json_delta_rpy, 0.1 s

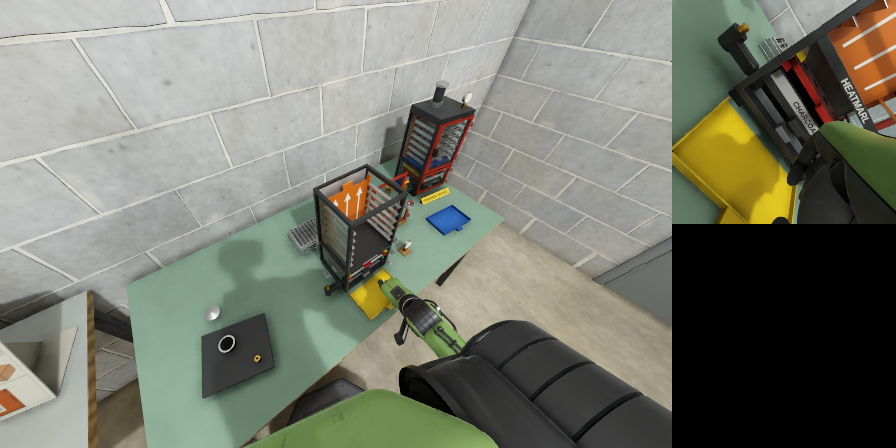R 357 -319 772, 21 -34 -92, 95 27 12, 20, tips 17 23 106, 17 72 108, 7 44 74, -10 40 66. Base. Head -20 49. Camera 123 -27 1516, 61 -23 -76, -35 -94 0

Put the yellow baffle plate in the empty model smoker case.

{"arm": {"position": {"x": -4.4, "y": 0.7, "z": -0.6}, "rotation": {"roll": -0.8, "pitch": 0.7, "yaw": 1.1}, "grip": 0.20}}
